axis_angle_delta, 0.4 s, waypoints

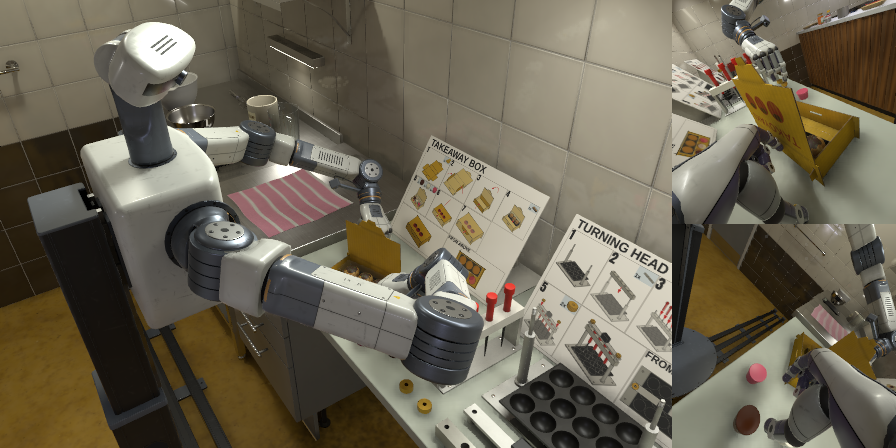R 427 -160 86, -2 9 -100, -23 97 10, 35, tips 15 13 125, 15 82 126, 6 44 74, -10 40 66, -21 39 59. L 541 113 41, -33 -11 -94, 15 97 -16, 54, tips 15 0 124, 15 -95 126, 6 -43 74, -10 -40 66, -22 -39 59. Base. Camera -112 -909 953, 41 73 -55, 85 -52 -6

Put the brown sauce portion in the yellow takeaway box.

right position: -0.4 -2.6 -1.9; rotation: -0.29 -0.11 0.95 18.5; gripper: 3.5; thumb: 0.0 0.0 0.0; index: 0.0 0.0 0.0; middle: 0.0 0.0 0.0; ring: 0.0 0.0 0.0; little: 0.0 0.0 0.0
left position: 0.0 0.0 0.0; gripper: 5.5; thumb: 0.0 0.0 0.1; index: 0.0 -0.1 0.0; middle: 0.0 -0.1 -0.1; ring: 0.0 0.0 0.0; little: 0.0 0.0 0.0
base: 0.0 0.0 0.0
